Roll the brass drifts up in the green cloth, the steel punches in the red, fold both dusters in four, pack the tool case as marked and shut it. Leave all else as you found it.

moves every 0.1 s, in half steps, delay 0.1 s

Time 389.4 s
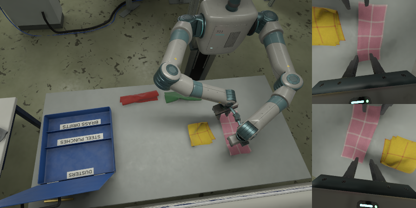C563 R613774363521598504410521462047e520677371 L628774323519598506590480538047e677699379

R499472486487454516503 L554472530495454518500
R498472483487454516500 L555472528495452518500
R496474482489456516500 L553472528495454518505
R498476483489456515500 L552472527495454518500e600496526
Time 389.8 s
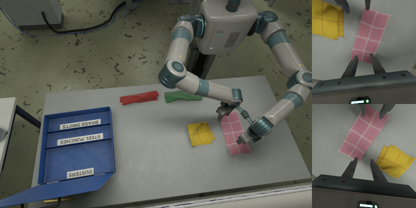C563 R612770361513599502420511440050e525672371 L636770327508600506580490560052e694698381

R499478481488456514504 L551474528495454518500e598496530
R503478479489454512500 L545476530496452516500e589498529
R505480478490452510500 L537482532497452514500e578502528
R509484475493452505500 L527486533499452511500e563504526
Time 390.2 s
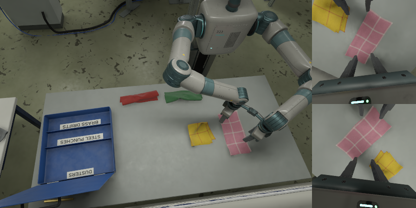C563 R613767357506600498436502423054e529670370 L644766331497600504563499578052e709698386

R515488474496450503500 L520492534501452507503e547504519
R519494474498450499500 L513494535501450503500e537502516
R522496473498450499500 L510496535501450503500e532502513
R523498471499450497500 L509498537502450501500
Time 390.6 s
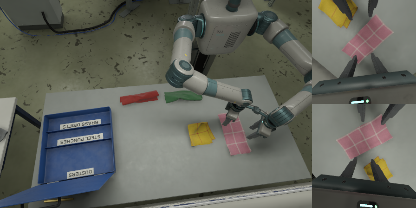C563 R615765353506600498459501409054e532671369 L646765336494600502541501591055e716698389

R523498471499450497500 L509498537501450503500
R523498471499450497500 L509498537501450503500
R525498472497450496500 L509498537501450503500
R525498472497450496500 L506498538501450503500
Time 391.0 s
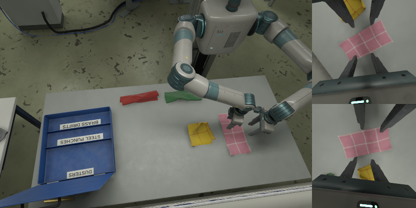C563 R619765348507600500484501401054e534675368 L648765341492600500516501599055e721698392

R525500472497452496500e524518493 L507498536503452502500
R520498477498458499500e526514494 L505498532503458502500
R515498481498468499500 L504498525502466501500
R510498490498480499500 L502498517
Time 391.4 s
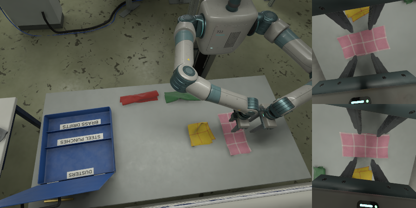C563 R622765344508600501507500400054e537677367 L649765346491600499492500600055e725698394

R505498496
L500498504500496500500
R499498502500498500500
hold
hold
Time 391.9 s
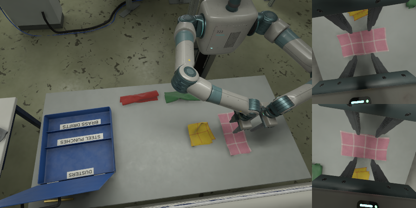C563 R623765344509600501512500401054e538677367 L649765347491600499487500599055e726698395

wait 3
R497498501 L501498503
R496498500
hold
hold
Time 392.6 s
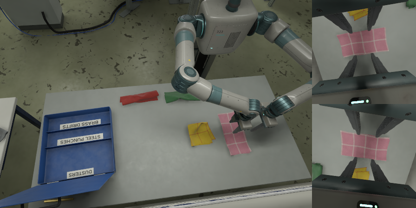C563 R623765343508600501512500401054e538677367 L649766347491600499487500599055e726698395

hold
R498498503
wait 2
R499514502500498500500 L498514503500498500500
R499534502 L498532503e495518497
R499560502500494500500 L495560504500494500500e493528496
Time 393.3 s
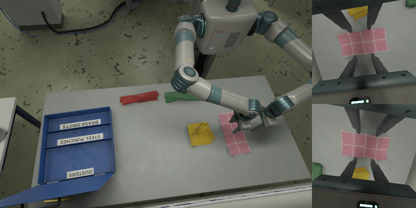C563 R622766343508600501512500401054e538679367 L649766347491600499487500599055e726699395

R499580502498492499500 L493578505500494500500
R499592502498492499500 L492592507500492500500
R499596502498492499500e512564491 L492594507500492500500
R497590501500492500500e513556493 L493590508498492499500
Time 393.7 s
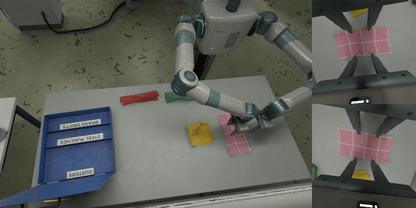C563 R623778343509600501516500401054e539687366 L649778347491600499484499599055e725705395

R497580501500492500500 L493580508498494499500
R499564502 L494564506
R499548502 L496548503
R499534502 L499534502
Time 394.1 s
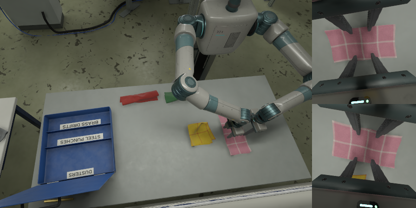C563 R622790343508600502520500402054e540693365 L648790348491600498481500598055e724712395

R499522502 L499522502
R501514503 L499512502
R501506503
hold
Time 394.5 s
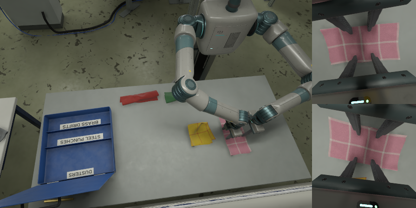C563 R622794343508600502520500402054e541695365 L648794348491600498481500598055e724714395

hold
L498498503500500500497
hold
hold
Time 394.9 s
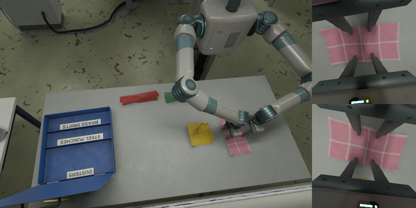C563 R622794343508600502520500402054e541696365 L648794348491600498481500598052e724714395

hold
R499500502 L499500502
R499502502 L499504502
R499506502 L499506502500500500503
R499508502 L499508502
L499510502
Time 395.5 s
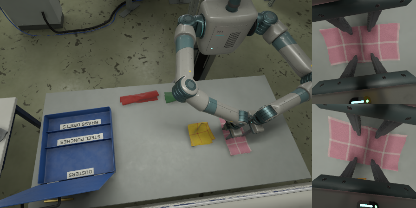C563 R622795343508600502520500402054e541696365 L648794348491600498481500598055e724714395

L499508502500500500497
R499506502501500498494 L499506502500500500493
hold
R498504503
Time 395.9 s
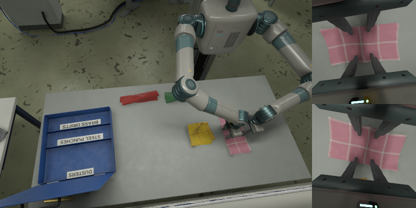C563 R623795343509600501520500402048e541696365 L647795348492600498481500598048e724714395

hold
R498504503500500500494 L501506503500500500494
L501504503
hold
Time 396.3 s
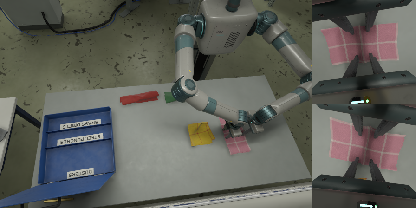C563 R622795343509600501520499402042e541696365 L647795348492600498481500598042e724714395

hold
R499504502500500500494 L501506503500500500494
hold
L499504502
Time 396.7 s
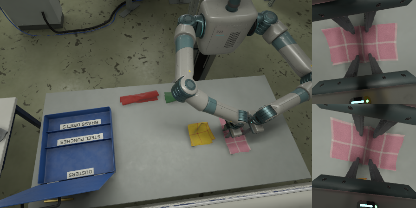C563 R622795343509600501520499402036e541696365 L647794348492600498481500598036e724714395

R499506502
R499506502502500501494 L499506502500500500494
R499504502
hold
R499504502500500500500
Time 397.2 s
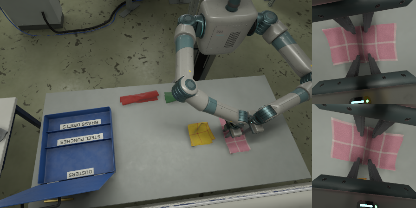C563 R623795343509600502520500402030e541696365 L647795348492600498481500598030e724714395

R498506503500500500494 L501504503500500500494
hold
R498504503 L501506503
hold
R498504503500500500494 L501506503500500500494
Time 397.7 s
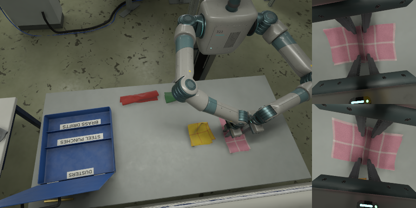C563 R623795343509600501520499402024e541696365 L647794348492600498481500598025e724714395

hold
R499506502
hold
R499506502502500501494 L502504501500498500494
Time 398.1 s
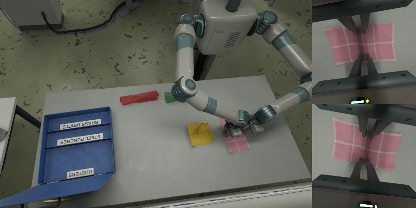C563 R623795343509600501520499402019e541696365 L647794348492600498481500598019e724714395

R498504503
L500506500
R498506503 L500506500500500500500
R498506503501500498493 L499506502500500500493
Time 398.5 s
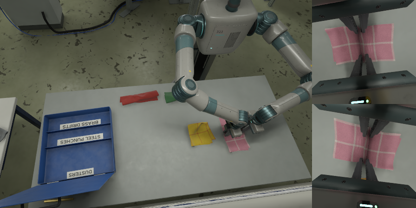C563 R623795343508600501520500402013e541696365 L647794348492600498480500598013e724714395

R498506503501500498493 L501506503500500500493
L501506503500500500495
R498504503 L501506503500500500495
hold
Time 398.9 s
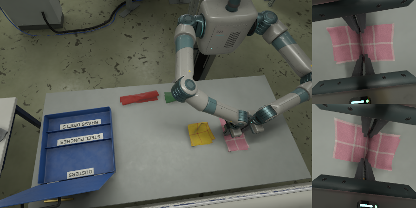C563 R623795343509600501519500402004e541696365 L647794348491600498480500598008e724714395

L501504503
R499506502
hold
R498504503 L501506503
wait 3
R499506502
hold
R498504503 L501504503
hold
L501506503
R498506503
hold
hold
R499504502 L501504503
hold
L501506503
R498506503
hold
hold
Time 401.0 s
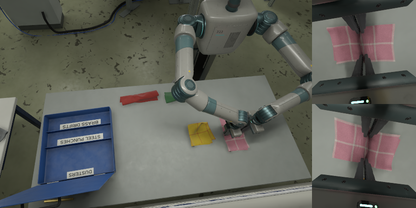C563 R623795343509600501520500402004e541696365 L647794348491600498480500598008e724714395

R498504503 L501504503
hold
L501506503
R498506503
hold
hold
R498504503 L501504503
hold
L501506503
R499506502
hold
hold
R498504503 L501504503
hold
R498506503 L501506503
hold
hold
hold
R498504503 L501504503
hold
R498506503 L501506503
hold
hold
hold
L501504503
R498504503
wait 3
R498502503 L501502503
R498500503 L501500503
R499496502 L501496503
R499488502 L500488504
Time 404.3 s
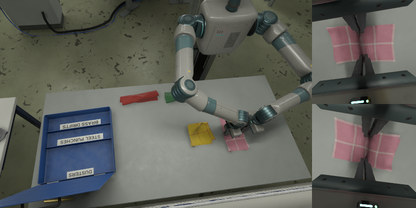C563 R623794343509600502520500402004e540696365 L648794348491600498480500598008e724714395

R499478502 L500478504
R499468502 L501470503
R498462503 L499464502
R498456503 L499458502500502500500
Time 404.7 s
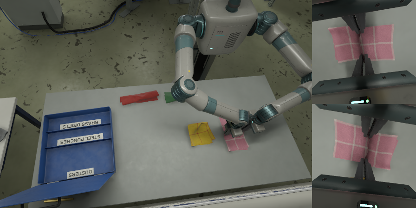C563 R623791343509600502520500402004e540694365 L648791348491600498480500598007e725712395

R498452503500502500500 L499450502
R499446502500504500500e499468502 L500444500500504500500
R498440503 L500440500
R498438503499504502500 L500438500501504498500
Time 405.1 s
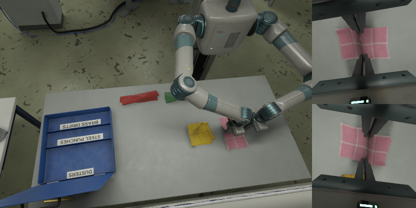C563 R623783343509600501518500402004e539689365 L648783348491600498481500598007e725708395

R497438505500504500500 L500438500501506498500
R498438503500506500500 L498438499
R498438503 L498438499500506500500
R500438504500504500500 L498438499
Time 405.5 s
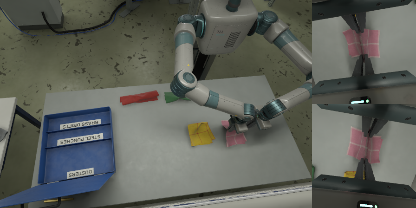C563 R622774343509600501516500401004e537684366 L648774347492600499484500599007e725703394

R500438504500504500500e502464505 L499438502500504500500e497464496
R500438504500504500500 L499438502500504500500
R500438504500504500500 L500438500500506500500
R500448504500504500500 L500448500
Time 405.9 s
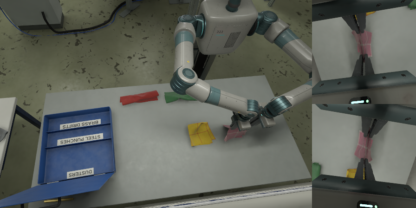C563 R622765344509600501514500401004e537678367 L648765347491600499486500599007e725698394

R498458503 L500458500
R498474503 L499474502
hold
hold
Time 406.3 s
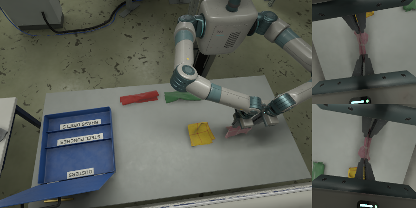C563 R622760344509600501512500401004e536676368 L648760347491600499488500599007e725695394

hold
hold
hold
hold
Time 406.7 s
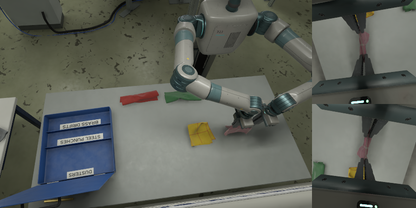C563 R622760344509600501512500401004e536675368 L648760347491600499488500599007e725695394

hold
hold
hold
hold
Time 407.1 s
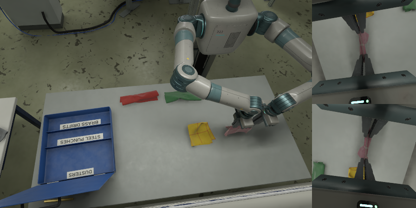C563 R622760344509600501512500401004e536675368 L648760347491600499488500599007e725695394

hold
hold
hold
hold
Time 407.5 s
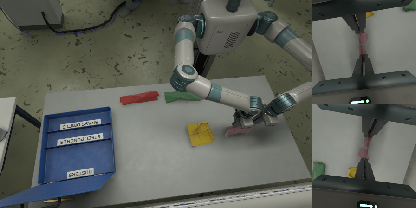C563 R622760344509600501512500401004e536676368 L648760347491600499488500599007e725695394

hold
hold
hold
hold
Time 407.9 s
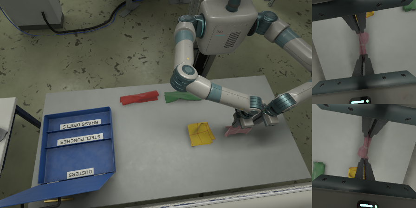C563 R622760344509600501512500401004e536676368 L648760347491600499488500599007e725695394

hold
hold
hold
hold
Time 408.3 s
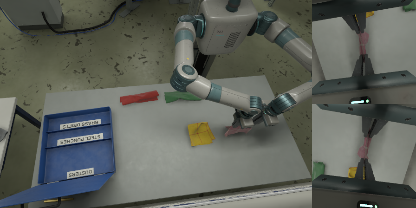C563 R622760344509600501512500401004e536676368 L648760347491600499488500599007e725695394

hold
hold
hold
hold
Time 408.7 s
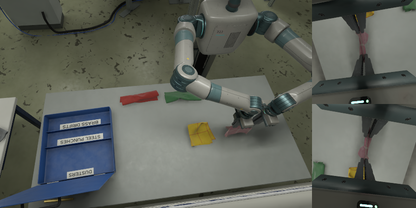C563 R622760344509600501512500401004e536676368 L648760347491600499488500599007e725695394

hold
hold
hold
hold
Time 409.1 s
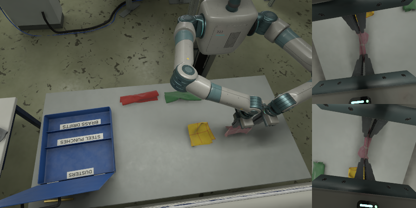C563 R622760344509600501512500401004e536676368 L648760347491600499488500599007e725695394

hold
hold
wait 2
R491488500497500501500 L491488500498500499500
R484476496496500500500 L483476497496500500500
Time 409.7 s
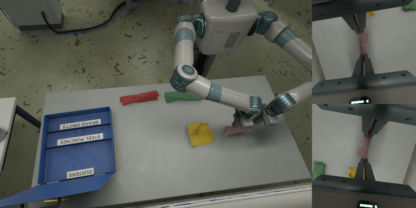C563 R622760344509600501512500401004e536675368 L648760347491600499488500599007e725695394

R473460492491500500500 L470460492491500500500
R461448487489498499500 L462448490488498498500
R454442484487498499500e456464517 L455442486486498497500
R449442481485498498500e451466518 L449442481486498497500
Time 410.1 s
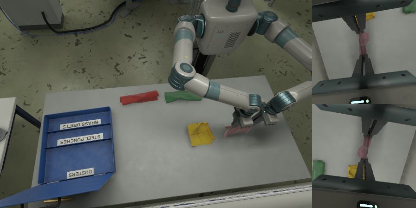C563 R619755342509600497513496401004e531671370 L644755345492600495487504599007e721691392

R442448472485498498500e445472520 L441448474487498499500
R433458467488498498500e438482520 L433456467487498499500
R427468459489498499500 L426466461487498499500
R421476456489498499500 L420476458488498498500
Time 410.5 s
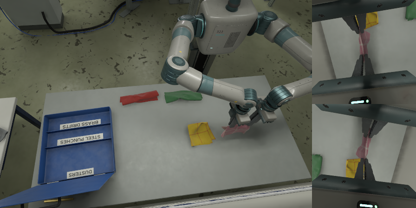C563 R610747338510599490514488402004e522667373 L635747341493599488486511598007e713686389

R419482452489498499500 L420482455488498498500e415482468
R419486452489498499500 L420486455489496499500
R420486451489498499500 L421486453489496499500
R420486451489498499500e440508521 L421486453489498499500
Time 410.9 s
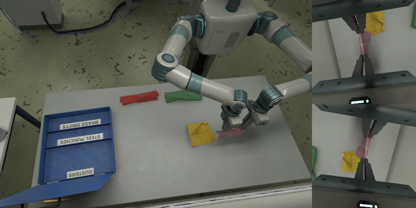C563 R598744331512598485515483403004e512668376 L623744334494598482485517597007e701684384

R420486451487498499500e442508522 L421486453488498498500
R420486451487498499500e446508523 L421486453487498499500
R421488453487498499500e449512522 L420486455487498499500
R421486453489498499500e451512523 L420486455487498499500
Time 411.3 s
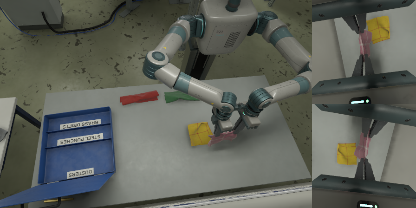C563 R585743323513597479516477404004e502669380 L610743327496597477484522596007e688682381

R421486453489498499500e451514523 L421486453488498498500
R423486453489498499500e456514521 L424486455489498499500
R434488458489498499500e465512517 L435488461489498499500
R449490469491498500500 L450490470
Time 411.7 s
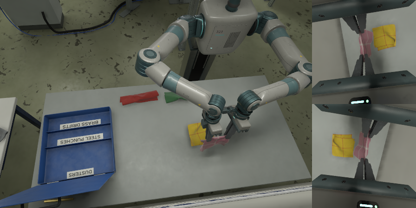C563 R573741315514595474517472406004e495671384 L598741320497596471483528595007e674681380

R469492482 L470492483
hold
L496496500497500501500
hold
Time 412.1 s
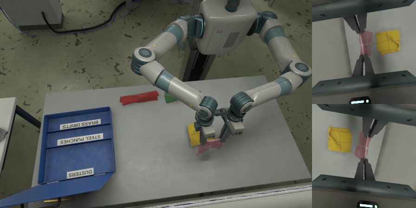C563 R568740312514595471517469407004e492671386 L593740316497595469483530594007e669681380

L501498503
hold
hold
hold
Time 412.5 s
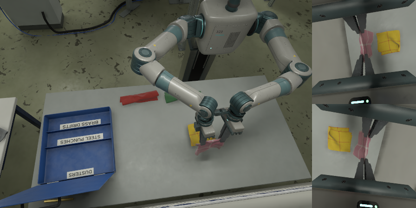C563 R568740312514595471517469407004e492671386 L593740316497595468483531594007e669681380

R505496503 L505498503
L507498504
hold
hold
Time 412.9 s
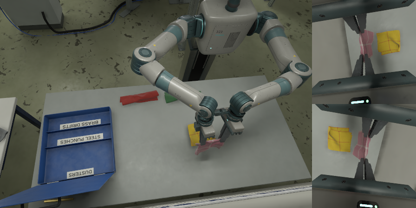C563 R568740312514595471517469407004e492671386 L593740316497595468483531594007e670681380

hold
hold
hold
B500497500
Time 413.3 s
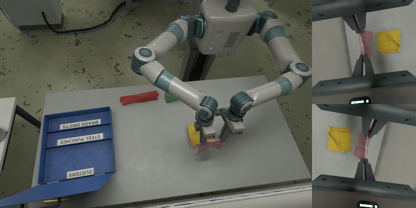C563 R568740312514595471517469407004e493671386 L593740316497595468483531594007e670681380

B500493500
R501498503 B500487500
B499482500
B499476500
